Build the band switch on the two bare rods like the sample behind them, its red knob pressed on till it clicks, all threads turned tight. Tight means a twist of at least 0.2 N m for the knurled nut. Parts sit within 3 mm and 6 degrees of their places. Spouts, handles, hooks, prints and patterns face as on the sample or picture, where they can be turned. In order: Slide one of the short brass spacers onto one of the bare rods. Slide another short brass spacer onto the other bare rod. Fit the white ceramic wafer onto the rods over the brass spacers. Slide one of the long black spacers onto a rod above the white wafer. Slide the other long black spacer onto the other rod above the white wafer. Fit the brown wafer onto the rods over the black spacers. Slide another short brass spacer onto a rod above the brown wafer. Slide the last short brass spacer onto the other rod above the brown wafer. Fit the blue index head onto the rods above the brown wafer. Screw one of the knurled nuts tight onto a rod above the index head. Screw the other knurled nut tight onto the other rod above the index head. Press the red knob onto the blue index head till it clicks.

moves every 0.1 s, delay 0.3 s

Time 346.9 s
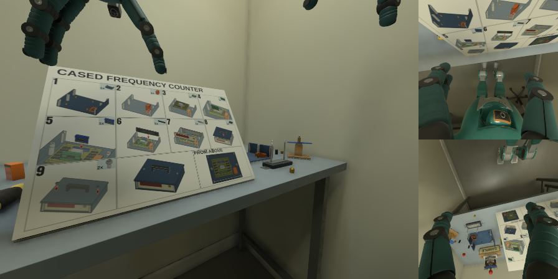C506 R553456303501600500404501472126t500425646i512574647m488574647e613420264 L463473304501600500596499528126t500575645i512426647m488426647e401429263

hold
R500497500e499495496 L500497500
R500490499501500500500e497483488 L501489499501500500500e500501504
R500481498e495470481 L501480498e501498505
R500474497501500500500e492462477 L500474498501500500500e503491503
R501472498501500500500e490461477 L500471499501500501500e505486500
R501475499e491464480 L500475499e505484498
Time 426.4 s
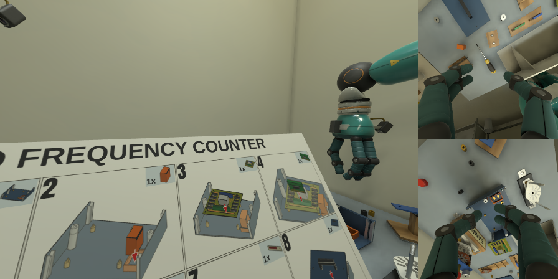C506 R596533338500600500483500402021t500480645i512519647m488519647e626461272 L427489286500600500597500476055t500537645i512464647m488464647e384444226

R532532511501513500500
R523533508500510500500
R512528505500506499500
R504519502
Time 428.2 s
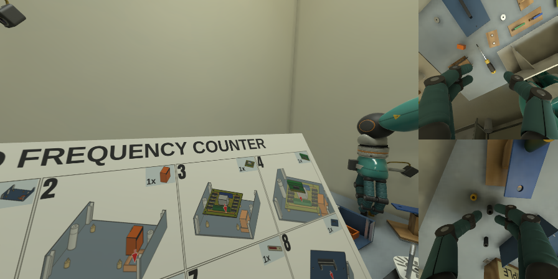C506 R617560346500600500451500413021t500480645i512519647m488519647e624473277 L427489286500600500597500476055t500537645i512464647m488464647e384444226

R501506500
hold
hold
hold
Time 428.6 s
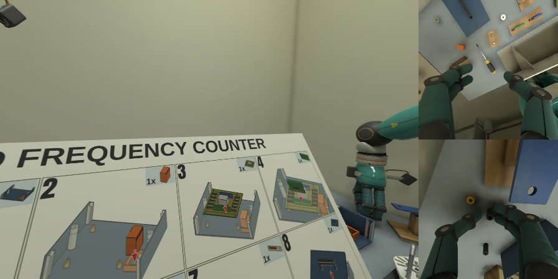C506 R617564346500600500451500413021t500480645i512519647m488519647e623476278 L427489286500600500597500476055t500537645i512464647m488464647e383444226

Rt500504500i500495500m500495500
hold
Ri500495500m500495500
Rt500504500i500495500m500495500
Rt500504500i500495500m500495500
Ri500495500m500495500
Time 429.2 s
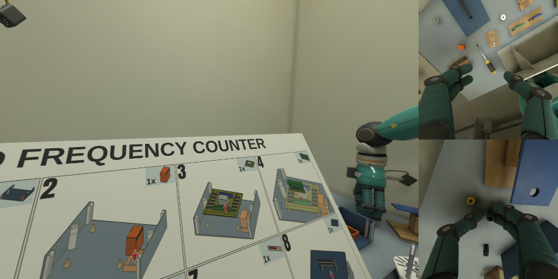C506 R617564346500600500451500413014t500484645i512514647m488515647e623476278 L427489286500600500597500476055t500537645i512464647m488464647e384444226

Rt500504501i500495500m500495500
Rt500504501i500495500m500495500
Rt500499500i500495500m500494500
Rt500502499i500498499m500498499
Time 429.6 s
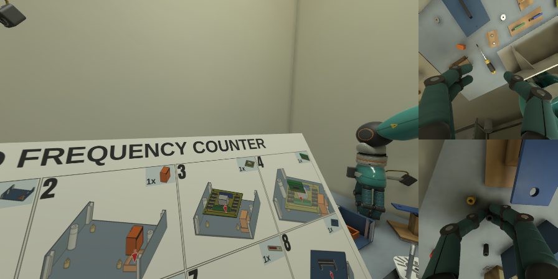C506 R617564346500600500451500413005t500487645i512509647m488510647e623476278 L427489286500600500597500476055t500537645i512464647m488464647e384444226

Rt500506496i500496497m500496497
Ri500496497
Rt500508497i500495498m500495498
hold
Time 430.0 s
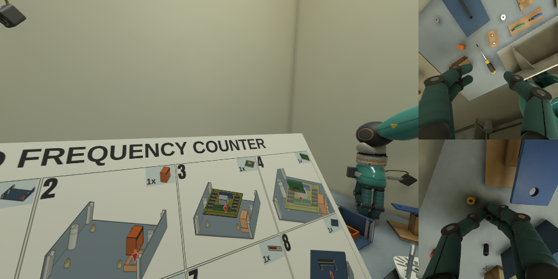C506 R617564346500600500451500413002t500488646i512507647m488507647e623476278 L427489286500600500597500476055t500537645i512464647m488464647e384444226

hold
R500492500
R498482500
R490472498
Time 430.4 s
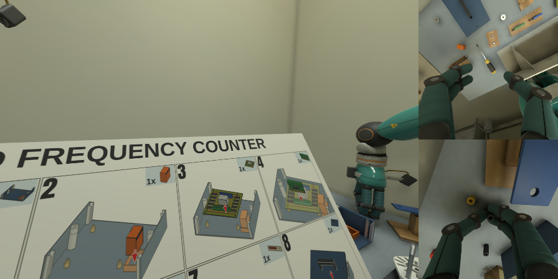C506 R617564346500600500451500413000t500490645i512508647m488506646e623476278 L427489286500600500597500476055t500537645i512464647m488464647e384444226

R482469494500499500500e504479493
R478472484500493500500
R478477473500486500500
R481481465500481500500
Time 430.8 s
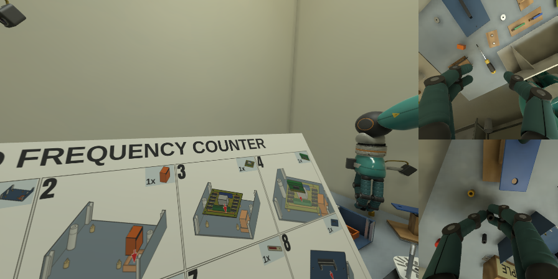C506 R613554345500600500452500412000t500490645i512508647m488506646e625469276 L427488286500600500597500476055t500537645i512464647m488464647e383444226

R485483461499477500500
R486484460499474500500
R485485461500473500500
R485485461500473500500
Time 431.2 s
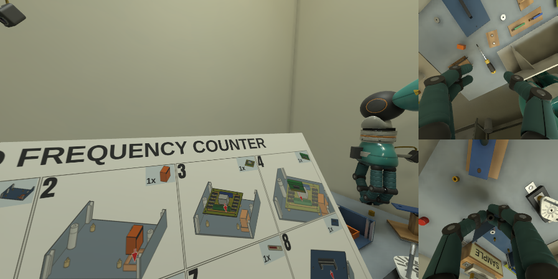C506 R605545331500600500477500403000t500490645i512508647m488506646e630460266 L427488286500600500597500476055t500537645i512464647m488464647e383444226

R486484460499474500500
R486486460499477500500
R487490463499481500500
R491501475499488500500
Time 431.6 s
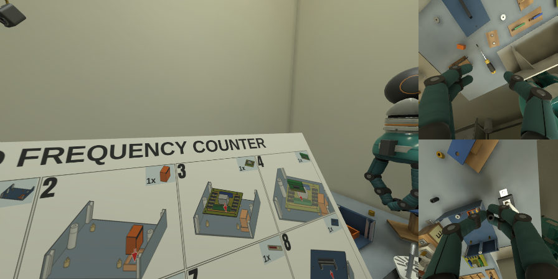C506 R598538314501600501517501401000t500490645i512508647m488506646e635453254 L427488286500600500597500476055t500537645i512464647m488464647e383444226

R496510489499495501500
R498510497
hold
R500500500
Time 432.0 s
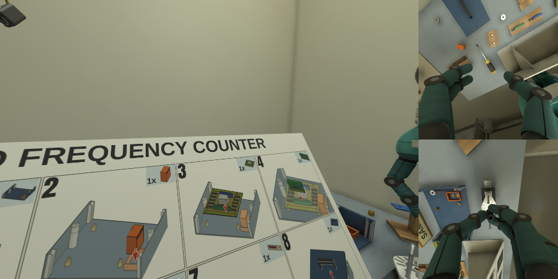C506 R594537302500600500536500407000t500490645i512508647m488506646e636450248 L427488286500600500597500476055t500537645i512464647m488464647e383444227

hold
hold
hold
hold
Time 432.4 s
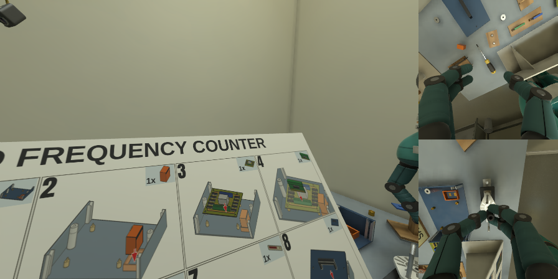C506 R594538302500600500536500407000t500490645i512508647m488506646e636451248 L427488286500600500597500476055t500537645i512464647m488464647e383444227

R501500501
R503501502499500499500
R504502503
R504502503499500499500
R503501503498500499500
R503501503498500499500
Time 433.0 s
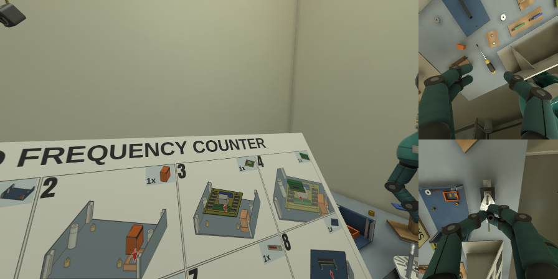C506 R595538303501600499536499407000t500490645i512508647m488506646e636451249 L427488286500600500597500476055t500537645i512464647m488464647e383444226

R503502503
R503504502499500499500
R502505502
R501505501
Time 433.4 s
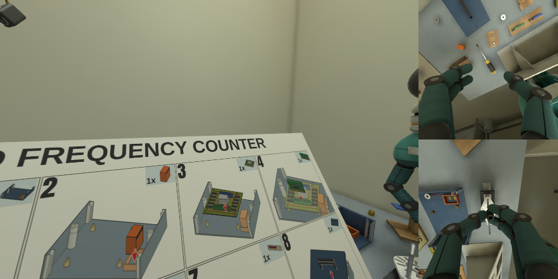C506 R596539304502600496536496407000t500490645i512508647m488506646e635452250 L427488286500600500597500476055t500537645i512464647m488464647e383444226

R500505500
R500505500
R500505500
hold
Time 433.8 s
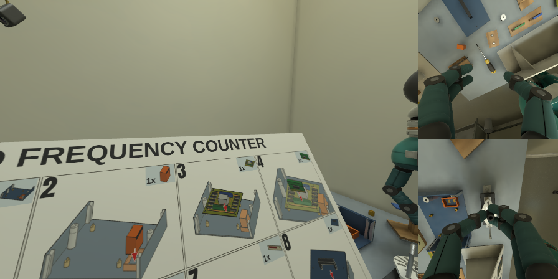C506 R597541305502600496536495407000t500490645i512508647m488506646e635453252 L427488286500600500597500476055t500537645i512464647m488464647e383444226

hold
hold
R501506500
R501513500
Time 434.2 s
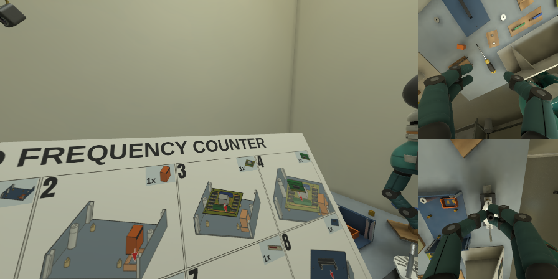C506 R597542305502600496536495407000t500490645i512508647m488506646e635453252 L427488286500600500597500476055t500537645i512464647m488464647e383444226

R501518500
R500520500
R500519500
R501516500
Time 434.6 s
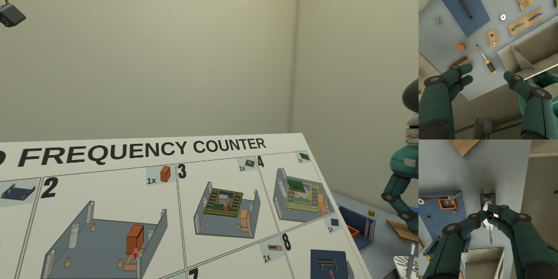C506 R597546305502600496536495407000t500490645i512507647m488506646e635455254 L427488286500600500597500476055t500537645i512464647m488464647e384444226

R501512500
R500507500
R500503500
hold
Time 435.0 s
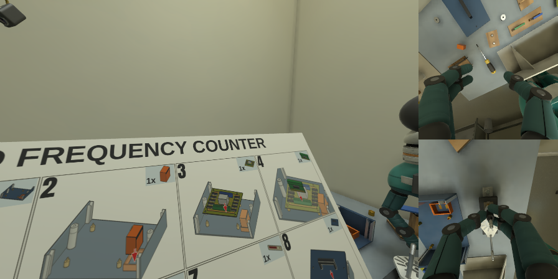C506 R597554305502600496536495407000t500490645i512507647m488506646e634457257 L427488286500600500597500476055t500537645i512464647m488464647e383444226

hold
hold
R501499500t500503498i500498498m500500499
R501498500t500497500i500504500m500506500
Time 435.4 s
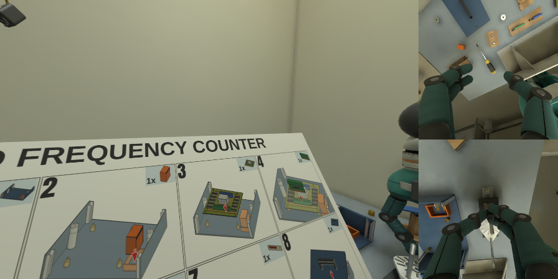C506 R597555305503600496536495407000t500490645i512507647m488506646e634458257 L427488286500600500597500476055t500537645i512464647m488464647e383444226

R500497500t500494500i500508500m500509500
R500493499t500494501i500508501m500509501
R500487499i500507500m500508501
R500479500i500503500m500503500
R500472500m500501500
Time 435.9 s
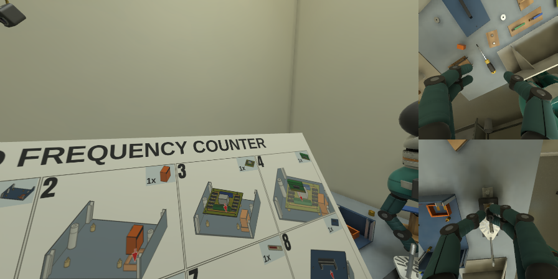C506 R597553304503600496536495407011t500485645i512513647m488513646e634457256 L427488286500600500597500476055t500537645i512464647m488464647e383444226

R500469500
R500470500
R500477500
R499485500
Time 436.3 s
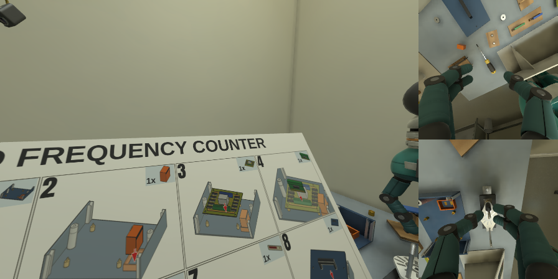C506 R597542304503600496536495407016t500483646i512516647m488516646e635453252 L427488286500600500597500476055t500537645i512464647m488464647e383444226

R500493500
hold
hold
hold
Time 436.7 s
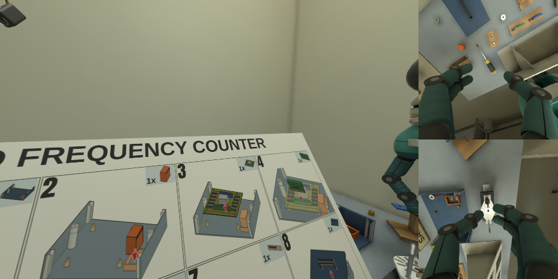C506 R597535304503600496536495407016t500483646i512516647m488516646e635451249 L427488286500600500597500476055t500537645i512464647m488464647e383444226

R500502508t500497500i500502500m500502500
R500504517500499500500
R501506530500498501500i500502500m500502500
R501509540501497501500
R501511547501496500500m500501500e487516534
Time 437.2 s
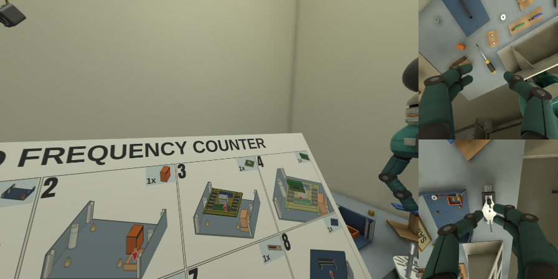C506 R597536308503600496536495407019t500481646i512517647m488517646e635453252 L427488286500600500597500476055t500537645i512464647m488464647e383444227

R501512551502495500500
R501511553502495501500
R502512552502495501500
R502512552502495500500
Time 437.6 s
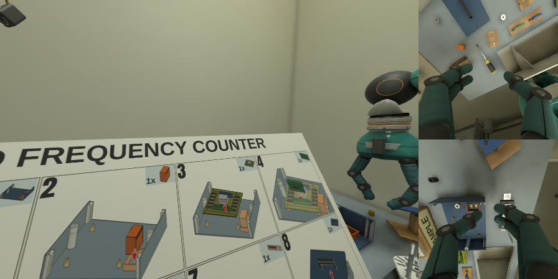C506 R598540328501600497542497409021t500480646i512518647m488518647e630460266 L427488286500600500597500476055t500537645i512464647m488464647e383444226

R502513551502495500500
R501519543502496500500
R501525533502497500500
R501525519
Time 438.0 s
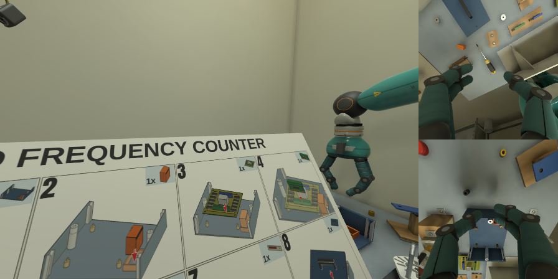C506 R599545350500600498549498413021t500480646i512518647m488518647e619469282 L427488286500600500597500476055t500537645i512464647m488464647e383444226

R501520507501499500500
R501510501
R500503500
hold
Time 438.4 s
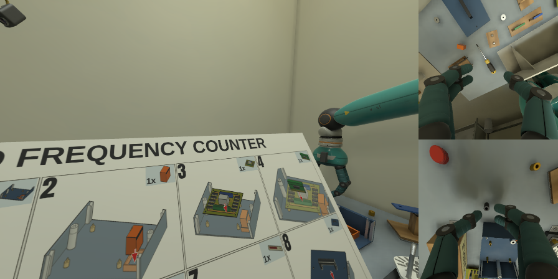C506 R599555360500600499551499414021t500480646i512518647m488518647e611478289 L427488286500600500597500476055t500537645i512464647m488464647e383444226

hold
hold
hold
hold
R498505501
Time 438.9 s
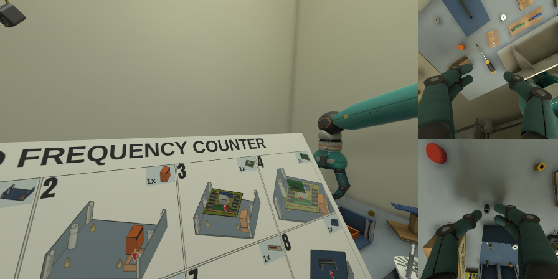C506 R599556360500600500551500414021t500480646i512518647m488518647e611478289 L427488286500600500597500476055t500537645i512464647m488464647e383444226

R496510503
R497513502
R498513501
R500512501
R500511501
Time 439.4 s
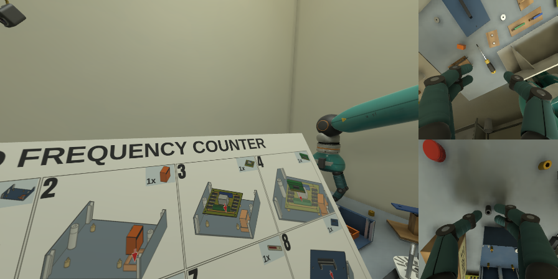C506 R598560360500600500551500414021t500480646i512518647m488518647e610480290 L427488286500600500597500476055t500537645i512464647m488464647e383444226

R499507500
hold
hold
hold
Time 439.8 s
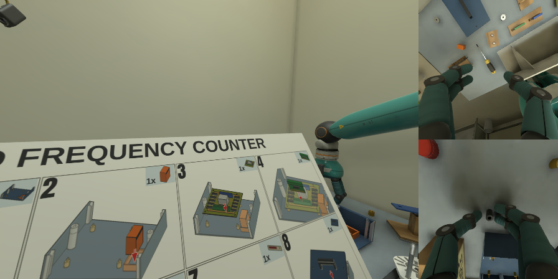C506 R598564361500600500551500414021t500480646i512518647m488518647e608483291 L427488286500600500597500476055t500537645i512464647m488464647e383444226

Rt500506500i500495500m500495500
hold
Ri500495500m500495500
Rt500506500i500495500m500495500
Rt500506500i500495500m500495500
Rt500506500i500495500m500495500
